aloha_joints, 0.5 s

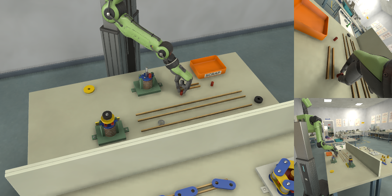R joints -17 11 84 -29 -7, 363 -268 826, 4 -26 -97, 99 15 0, 2, tips 15 33 124, 16 57 126, 7 44 66, -10 41 59. Torso joints 937. Base. Camera 606 -1186 1749, -30 63 -72, 91 42 -1
[-0.291, 0.200, 1.473, -0.511, -0.117, 0.02, 0.015, 0.033, 0.124, 0.016, 0.057, 0.126, 0.007, 0.044, 0.066, -0.010, 0.041, 0.059, 0.937, 0.000, 0.000, 0.000]

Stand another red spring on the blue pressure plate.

[-0.339, 0.225, 1.624, -0.617, -0.084, 0.00, 0.016, 0.041, 0.123, 0.017, 0.050, 0.124, 0.007, 0.045, 0.064, -0.010, 0.041, 0.058, 0.937, 0.000, 0.000, 0.000]
